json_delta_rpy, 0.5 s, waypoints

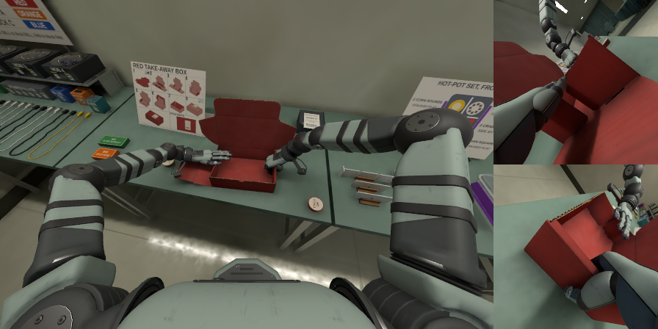R 508 -115 842, -1 -12 -99, 15 98 -12, 4, tips 12 33 102, 16 49 104, 2 50 102, -10 51 100. L 552 136 832, 7 -48 -87, -8 87 -48, 23, tips 41 -89 62, 22 -120 81, 4 -128 85, -15 -121 83. Base. Head 0 54. Camera 124 0 1431, 59 0 -81, 0 -100 0

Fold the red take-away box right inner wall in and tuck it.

{"right": {"position": {"x": 2.0, "y": 0.3, "z": -4.9}, "rotation": {"roll": 2.9, "pitch": -0.3, "yaw": 0.1}, "grip": 0.00, "thumb": {"thumb_x": -0.3, "thumb_y": 13.9, "thumb_z": -6.0}, "index": {"index_x": 1.1, "index_y": -10.1, "index_z": -4.1}, "middle": {"middle_x": 0.9, "middle_y": -7.1, "middle_z": -4.1}, "ring": {"ring_x": 0.0, "ring_y": 1.0, "ring_z": 1.0}}, "left": {"position": {"x": -1.3, "y": 1.2, "z": -8.7}, "rotation": {"roll": 0.6, "pitch": 1.5, "yaw": 0.2}, "thumb": {"thumb_x": 0.6, "thumb_y": -0.1, "thumb_z": 0.8}, "index": {"index_x": 0.1, "index_y": -0.1, "index_z": -0.1}, "middle": {"middle_x": 0.0, "middle_y": -0.5, "middle_z": -0.6}, "ring": {"ring_x": -1.5, "ring_y": -2.0, "ring_z": -5.5}}, "base": {"forward": 0.0, "left": 0.1, "turn_left": 0.0}}
